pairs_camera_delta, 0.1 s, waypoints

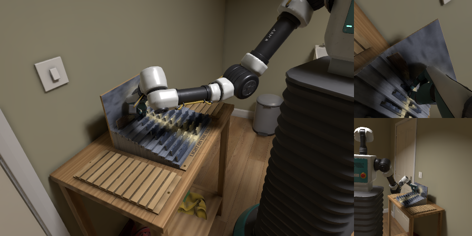R -134 -19 828, 17 57 80, -87 -30 40, 0, tips 15 40 125, 16 56 126, 6 44 67, -10 41 60, -21 40 54. Base. Camera 1354, -6 -85 -52

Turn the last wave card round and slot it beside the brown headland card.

position x=+2 y=+2 z=+5 rotation rx=-9.8 ry=-2.2 rz=+4.7 thumb thumb_x=+1 thumb_y=+5 thumb_z=-1 index index_x=+1 index_y=-5 index_z=-2 middle middle_x=+0 middle_y=+0 middle_z=+0 ring ring_x=+0 ring_y=+0 ring_z=+0 little little_x=+0 little_y=+0 little_z=+0 | base forward=+1 left=+0 turn_left=+0.0
